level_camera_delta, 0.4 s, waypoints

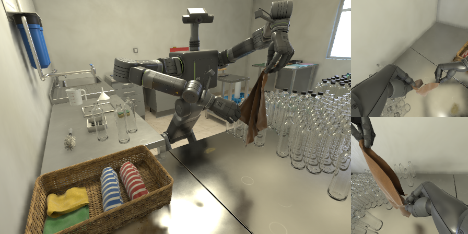R 252 300 746, 63 60 49, 61 2 -79, 0, tips 13 41 125, 22 50 126, 2 46 125, -13 47 121, -27 49 109. L 363 121 758, -26 94 22, -18 -27 95, 0, tips 15 -49 123, 24 -53 127, 4 -50 125, -12 -47 122, -28 -48 109. Base. Camera 604, -2 38 93, 100 4 0

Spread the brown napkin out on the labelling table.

R465487475489503515500t506532484i497480491m502492496r500500500l500500500 L505521498494499493500t505473485i495520491m501509496r500500500l500499500 B500500500
